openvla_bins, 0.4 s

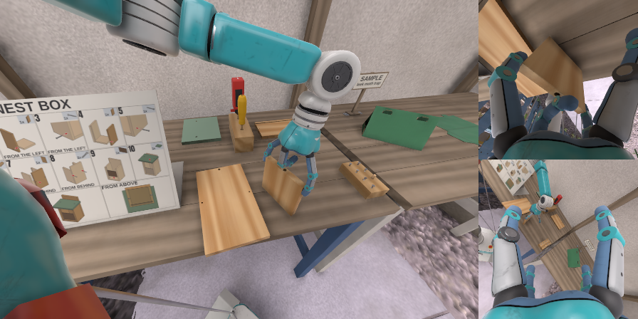R 452 -137 -134, -54 -14 83, 82 -34 47, 126, tips 0 -73 123, 72 0 123, 0 72 123, -72 0 123. L 108 32 384, -19 81 56, 81 -19 55, 67, tips 0 98 105, 63 0 123, 0 17 79, -64 0 124. Base. Head 35 42. Camera 1243, 0 -74 -67

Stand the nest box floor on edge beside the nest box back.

128 128 128 128 128 128 255 128 128 128 128 128 128 128 128 128 128 128 128 128 129 128 128 128 128 137 128 128 128 128 128 128 128 128 128 128 128 128 128 128 128 128 128
